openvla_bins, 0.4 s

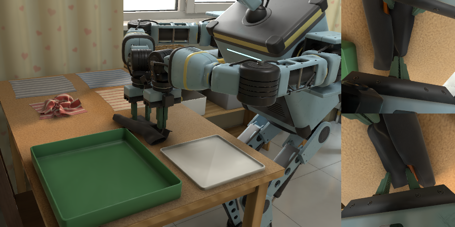R -103 16 1189, -4 92 38, -85 16 -49, 39. L -29 35 1096, -4 92 39, 86 -17 49, 2. Base. Camera 506, 5 -92 -40

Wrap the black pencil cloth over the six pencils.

128 128 128 128 128 128 91 128 128 128 128 128 128 10 128 128 128
